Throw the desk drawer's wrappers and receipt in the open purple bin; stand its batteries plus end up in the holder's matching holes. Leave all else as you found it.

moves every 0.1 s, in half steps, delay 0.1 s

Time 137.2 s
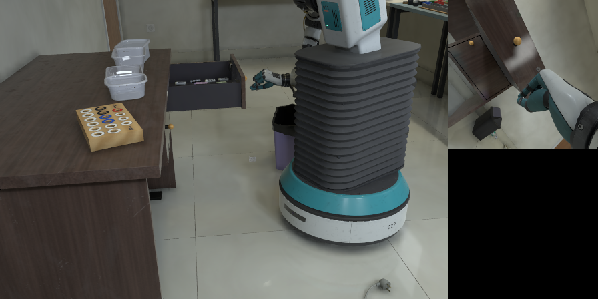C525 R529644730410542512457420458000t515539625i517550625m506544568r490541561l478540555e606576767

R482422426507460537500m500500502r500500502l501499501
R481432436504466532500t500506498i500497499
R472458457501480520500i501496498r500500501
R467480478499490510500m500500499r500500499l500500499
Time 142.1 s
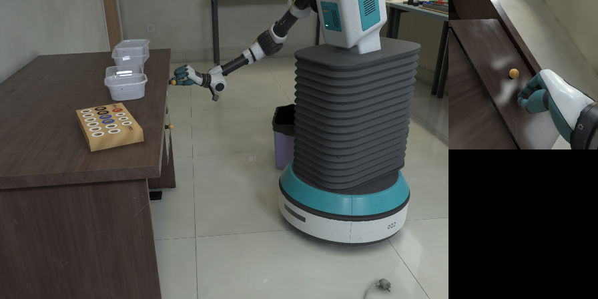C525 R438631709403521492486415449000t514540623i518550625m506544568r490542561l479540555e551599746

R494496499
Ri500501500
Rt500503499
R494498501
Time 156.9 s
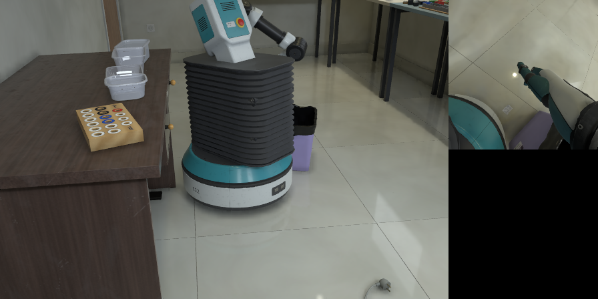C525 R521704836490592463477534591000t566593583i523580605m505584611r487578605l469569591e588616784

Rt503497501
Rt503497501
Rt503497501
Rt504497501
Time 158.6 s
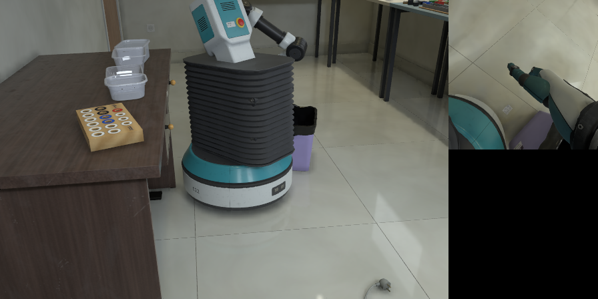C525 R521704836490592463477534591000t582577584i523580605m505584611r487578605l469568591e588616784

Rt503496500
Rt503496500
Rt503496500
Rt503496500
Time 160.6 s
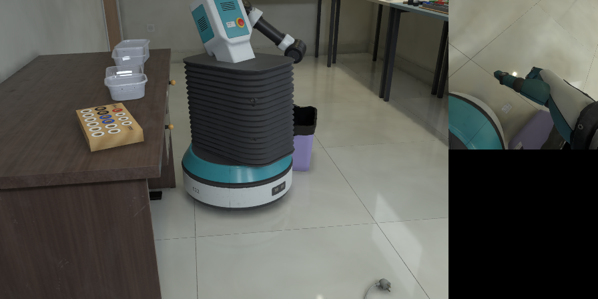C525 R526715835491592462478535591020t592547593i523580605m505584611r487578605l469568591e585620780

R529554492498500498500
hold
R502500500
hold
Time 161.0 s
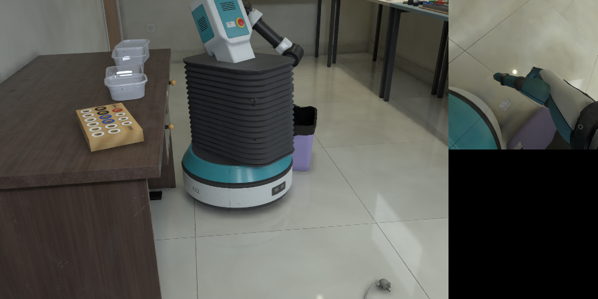C525 R530722834492592461478536591021t591546595i523580605m505584611r487578605l469568591e582623779

Rt500499500
hold
hold
R500496498
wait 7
Rt500497501i500501502m500499500
Rt491484512i498506511m500491497r500495499
Rt469465525i495515518m500474488r501480491l501491497
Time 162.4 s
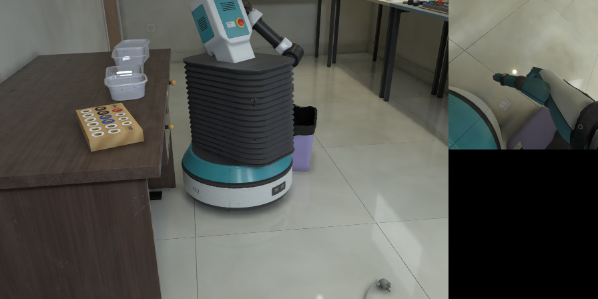C525 R530722834492592461478536591032t585535603i522586613m505578609r487575604l469568591e582623779

Rt442454526i494518515m501465474r502469478l505478486
Rt436461514i494513507m501473472r503471469l509474476
Rt457476503r502483475l512484477
Ri499504499r501494486l506493483
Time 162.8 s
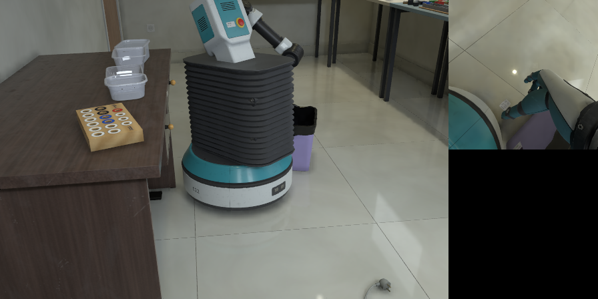C525 R530722834492592461478536591068t521491624i515603625m506546580r489542574l478542569e582623779

Rt494496499i500503499m501498494r500499494
Rr500499495
Rr500500498
Rm500499499r500500498l500500499
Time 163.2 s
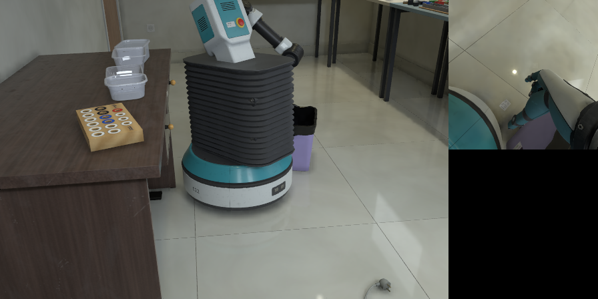C525 R530722834492592461478536591072t515488623i515606624m506543574r490540566l479539559e582623779

Rr500500499
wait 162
R499514504502496500500t500512502i500488502
R501532510504494501500t500516501i500482498
R500548514506492501500t500514499i500484496
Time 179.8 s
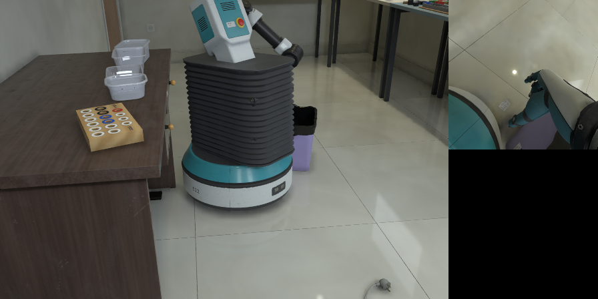C525 R530726835493592462475535590051t515501625i516590624m506543574r490540566l479539559e580625779

R502554514506490501500t500510493i500486485
R500558512508490503500t500511486i500489485
R497560512508490503500t501510485i501490490
R493562509508490501500t501511489i501497496
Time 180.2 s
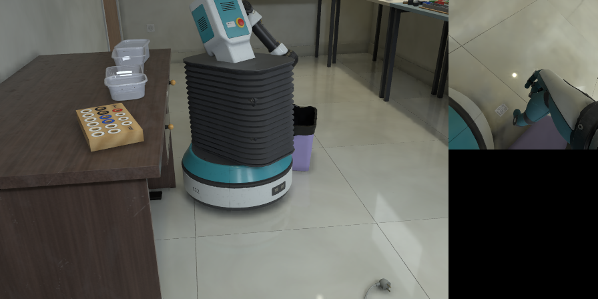C525 R530737838494594466470531590031t516514612i516576608m506543574r490540566l479539559e573632779

R489562511508490501500t500505495i500496499
R485560508508490501500t500502498i500498500
R481558508508488501500t500501499i500499500
R477556503508488501500t500504499i500497499m500500498r500500498l500500499
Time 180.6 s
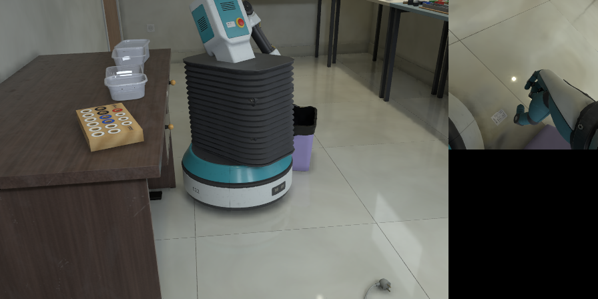C525 R527751840496595470462526589024t516519606i516573608m506543574r490540566l479539559e563640781

R480556499508490501500t500501500i500498500m499500500r501500500l501500500
R485558490508494501500t500503500i500496499m500500499r500500499l501500499
R492558483506496499500t500499500i500499500m500500501r500500501l500500501
R505556476504498497500t501500500i500502500
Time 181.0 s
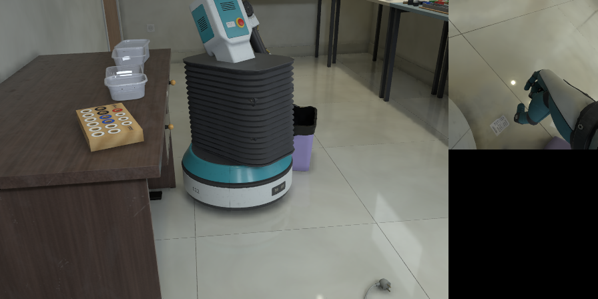C525 R525763838497596474458522588020t516521606i517570607m506543574r490540566l479539559e553646784

R513550473504500497500
R519538474504504497500
R517526478
R510512487
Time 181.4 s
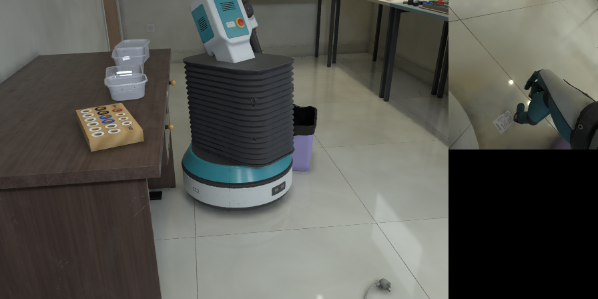C525 R528771833498597476460521589022t517521606i517572607m506543574r490540566l478539560e546649786

R505504495
hold
R500496500
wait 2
Rt504510500
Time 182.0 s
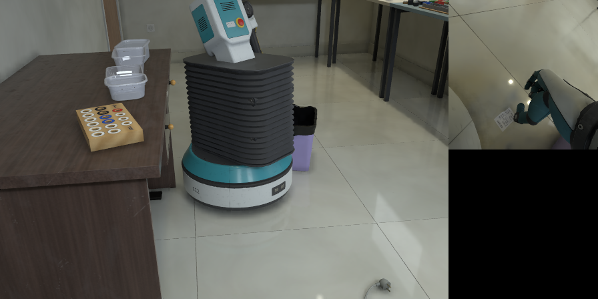C525 R528771833498597476460521589022t517521606i517572607m506543574r490540566l478539560e546649786

Rt504508501
Rt503509500
Rt502509500
Rt502508500
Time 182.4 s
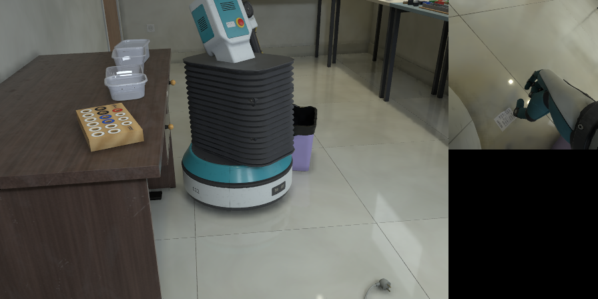C525 R528771833498597476460521589010t521532607i517572607m506543574r490540566l478539560e546649786

Rt502507500
Rt501506501
Rt500505502
Rt500504503
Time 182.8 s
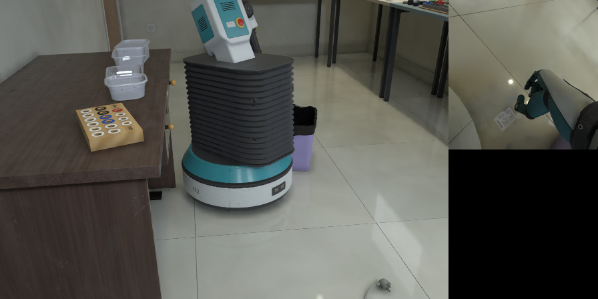C525 R528771833498597476460521589002t523541608i517572607m506543574r490540566l478539560e546649786

Rt500504503
Rt500504503
Rt500504502
Rt499504502
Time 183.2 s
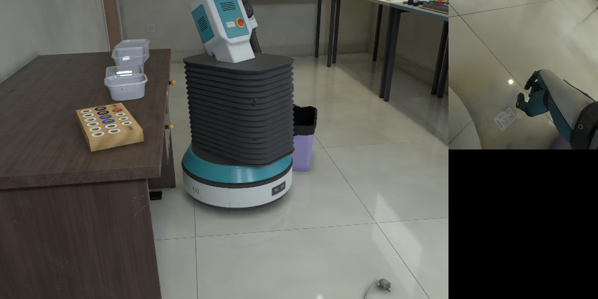C525 R528771833498597476460521589000t523546612i517572607m506543574r490540566l478539560e546649786

Rt499503502
Rt499503502
Rt499501503
Rt499500503
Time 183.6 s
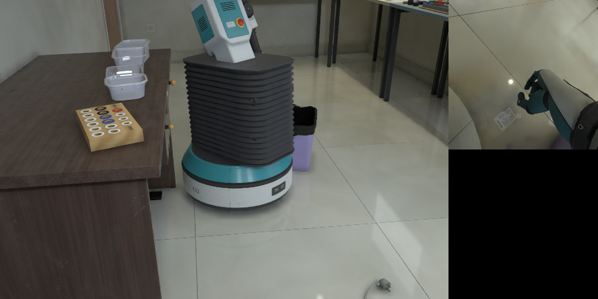C525 R528771833498597476460521589000t521548617i517572607m506543574r490540566l478539560e546649786

Rt499499503
Rt499499502
Rt499499502
Rt499498502
hold
hold
Rt500499501
hold
hold
Rt500499501
hold
hold
Rt499499501
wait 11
R507512489496504499500
R515526480494506501500
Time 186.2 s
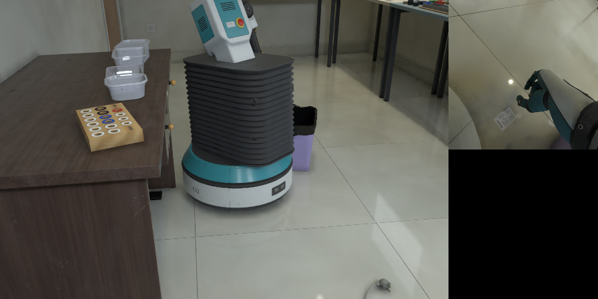C525 R528771833498597476460521589000t519543622i517572607m506543574r490540566l478539560e545649787

R515532474492508501500
R511528475494508501500
R508526471495504493500
R510524471496498487500
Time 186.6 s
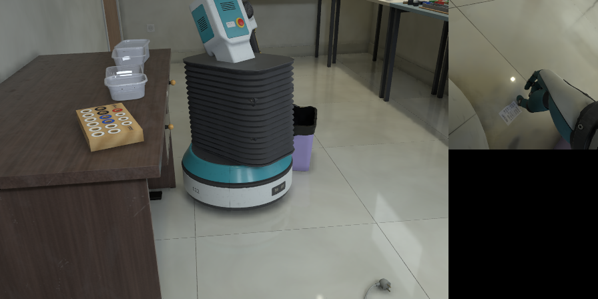C525 R531778827497596471465526590000t519543622i517572607m506543574r490540566l478539560e541651792

R507522473494498487500
R508516481493502489500
R505508489
hold
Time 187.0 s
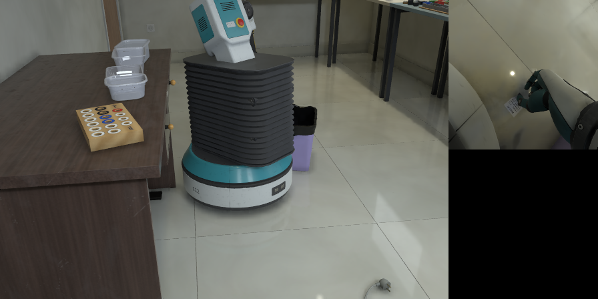C525 R533782823504594467467532589000t519543622i517572607m506543574r490540566l478539560e535652796

hold
hold
hold
R500500498500498498500
R500504498501496494500
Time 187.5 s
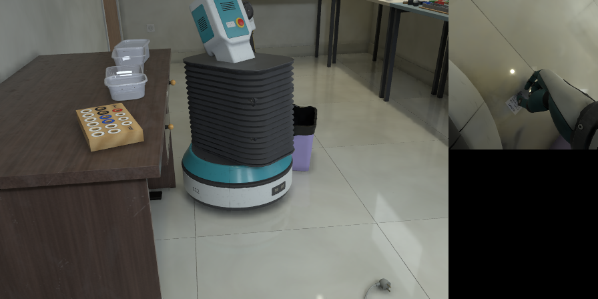C525 R533782823504594467467532589000t519543622i517572607m506543574r490540566l478539560e534652796

R501506496501496492500
R501504494499496494500
R501500496501496496500
R500498500500498498500
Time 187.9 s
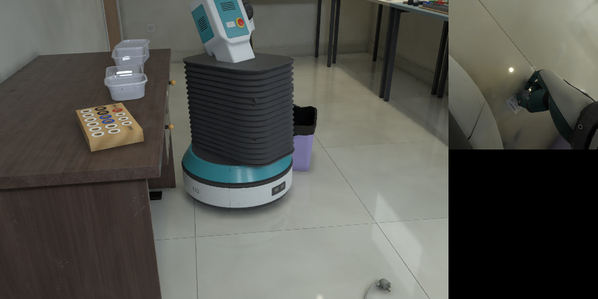C525 R534784822509594467466534588000t519543622i517572607m506543574r490540566l478539560e530653800

hold
hold
hold
hold
R500498500502500498500
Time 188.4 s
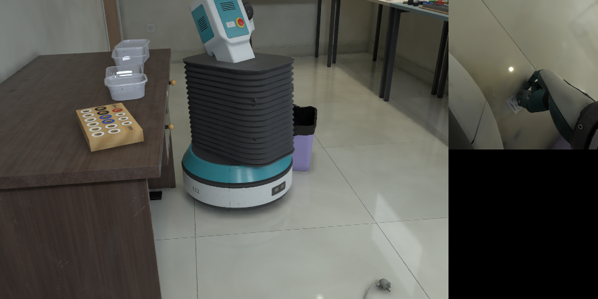C525 R533784822510594468466534588000t519543622i517572607m506543574r490540566l478539560e530653800

R500498500505500495500
R498500500505500493500
R498500498505500495500t501500500
R498500498504500497500
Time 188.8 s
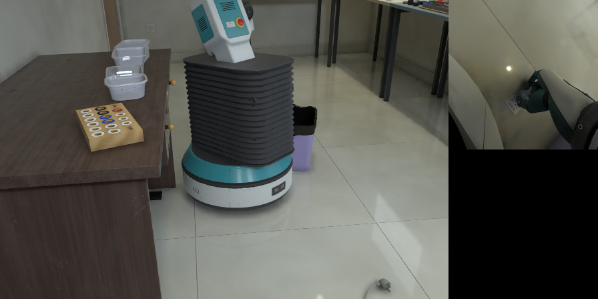C525 R533784823513594470467533589002t519541622i517572607m506543574r490540566l478539560e527653802

R500500496502500498500
Rt503501500
hold
R499498494t502502500
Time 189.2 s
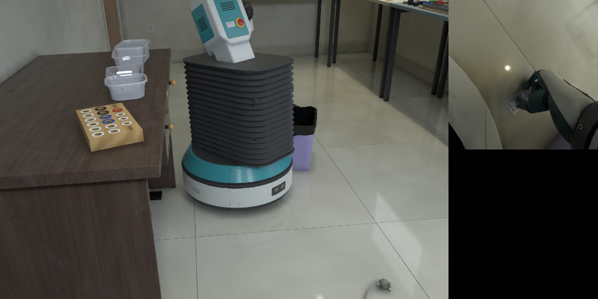C525 R534785823514594470467533589004t521539622i517572607m506543574r490540566l478539560e526653803

Rt502502500
hold
Rt504501500
hold
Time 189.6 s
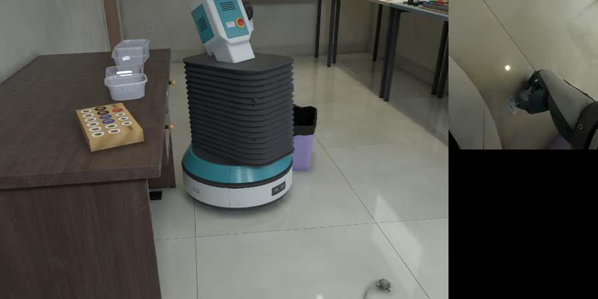C525 R534785823514594470467533589004t521539622i517572607m506543574r490540566l478539560e526653803

Ri502498501
Rt504501500
Ri502498501
Rt504500500i501497501
Ri501497501
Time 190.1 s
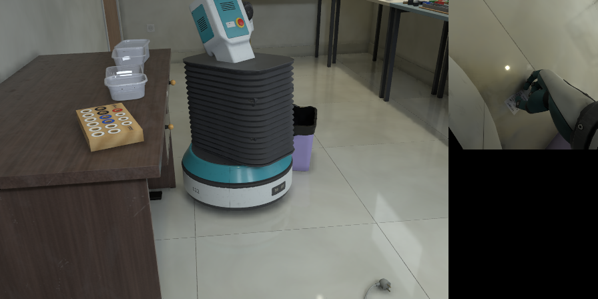C525 R534785823514595471467533589002t522539621i519569609m506543574r490540566l478539560e526653803

Ri501497501
Ri501497501
Ri501497501
Rt504500501i501497501
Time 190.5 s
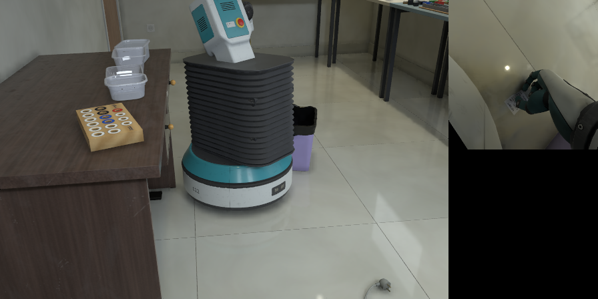C525 R534785823514595471467532589000t522540621i521566610m506543574r490540566l478539560e526653803

Rt505500501i501497501
Ri501497501
Ri501497501
Ri501497501
Ri500497501
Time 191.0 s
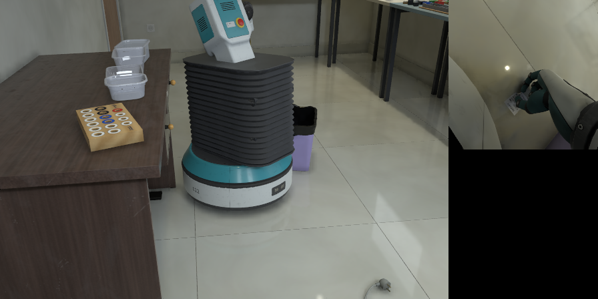C525 R534785823514595471467532589000t522539622i522561612m506543574r490540566l478539560e526653803

Ri500497501
Rt503500500i499497501
Rt502500500
Rt500500501i500497500
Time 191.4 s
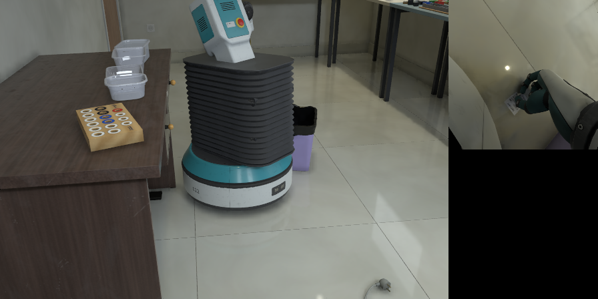C525 R534785823514595471467532589000t522540622i521558613m506543574r490540566l478539560e526653803

Rt497500500i500497500
Rt497501500i500497500
Rt497501500i500497500
Rt496501500i500497500
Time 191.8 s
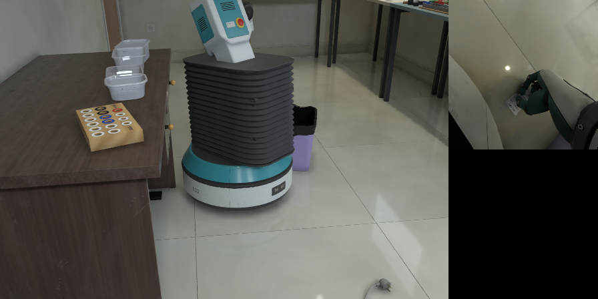C525 R533785823514595470467532589000t520540621i522554613m506543574r490540566l478539560e526653802

Ri500497500
Rt496501500i500497500
Rt496501500
Ri500497500
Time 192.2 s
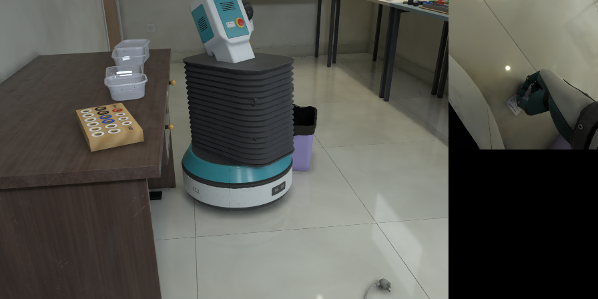C525 R533785823513595470467532589000t519540621i522551614m506543574r490540566l478539560e526653802

Rt496501500i499497500
hold
Ri499497500
Rt496501500
Ri500497500
hold
Rt496502499i500497499
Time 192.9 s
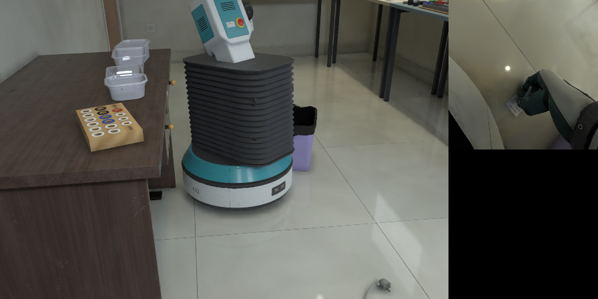C525 R533785823513595471467532589000t518539622i521549615m506543574r490540566l478539560e526653803

Ri500496499
Rt495502500
hold
Ri499496498
Ri499496498
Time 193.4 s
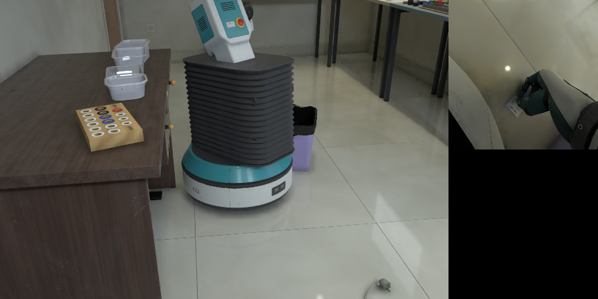C525 R533785823513595471467532589000t517539622i522548615m506543574r490540566l478539560e526653803

Rt495501499
R507496495498500502500
R507492495495500507500
R504486499495502511500t499502500i499495497
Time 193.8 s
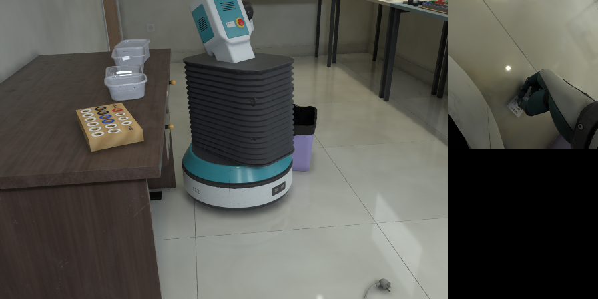C525 R533785822510594468466533588000t512538622i521546615m506543574r490540566l478539560e528653802

R499480504498504514500t503502500
R495476509502504512500i500495497
R494474513507500511500
R490472519507500511500
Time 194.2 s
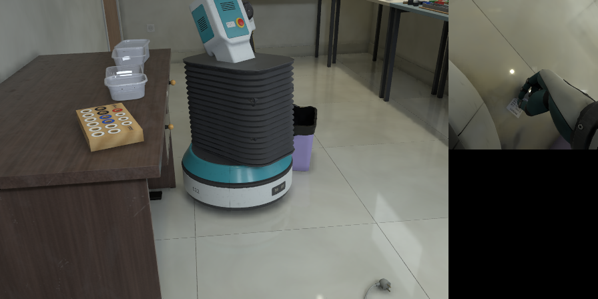C525 R532781825502595470465529589000t514537623i522545614m506543574r490540566l478539560e536652794

R491470525504502515500i499496497
R489476521502504512500
R494484513
Ri498496498
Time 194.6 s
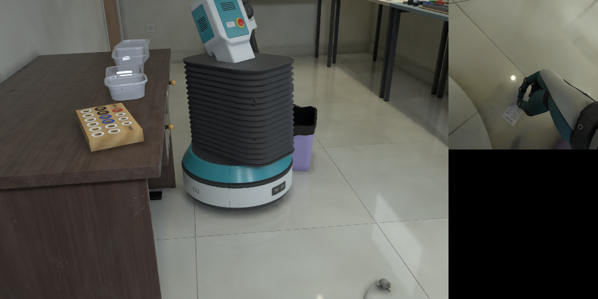C525 R530778828496596471465526590000t514537623i522544614m506543574r490540566l478539560e542651792

hold
hold
Rt500491501i500497500m500498500
Rt502488502m500501504
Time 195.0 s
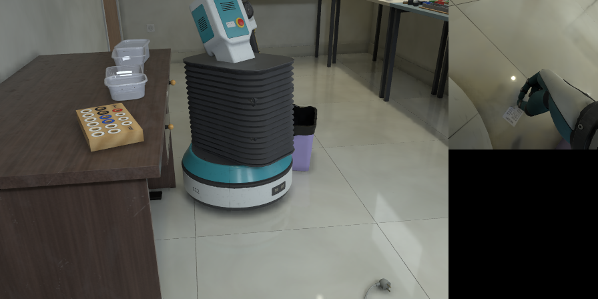C525 R530778828496596471465526590000t514532624i521542614m506542574r490540566l478539560e542650792

Rt502487502i500497500m500501504
Rt501488501m500501504
Rt499489500i500500501
Rm500499502
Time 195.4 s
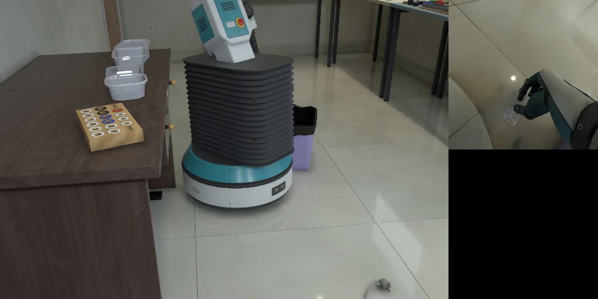C525 R530778828496596471465526590011t515517625i521541615m506543579r490540566l478539560e542650792

Ri500501501m500499502
Ri500501501
Ri500501501m500499502
Ri500501501
Rt500501500i500501501m500500502
Ri500501501m500500502
Ri500501501
Rt501498496i498524501m500501491
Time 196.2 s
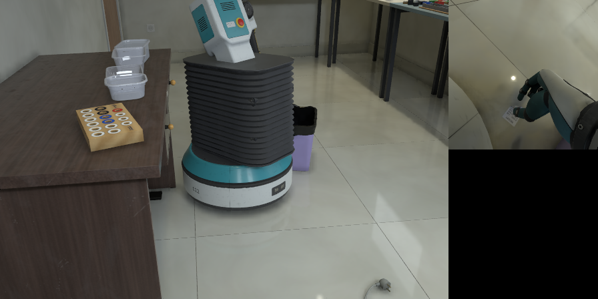C525 R530778828496596471465526590013t515515625i521543617m506542584r490540566l478539560e542650792

Rt502500489i495535490
Rt501500483i495528489
Rt500501486i497511492
R502500496t500502496i500500498
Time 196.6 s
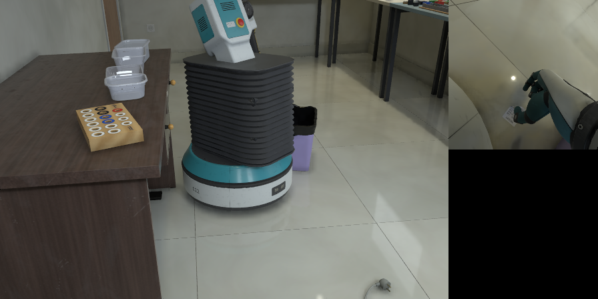C525 R530778828496596471465526590028t517516611i516575608m506543574r490540566l478539560e542650792

R505506491501498496500t499497509i501495499m500500499r500500499l501500499
R508508487499498492500t500500502i500499500m500501500r500500499l501500500
R504510484497496490500t499502496i500498499
R504508484497498492500t500508492i501495498m500500497r500500497l500500498
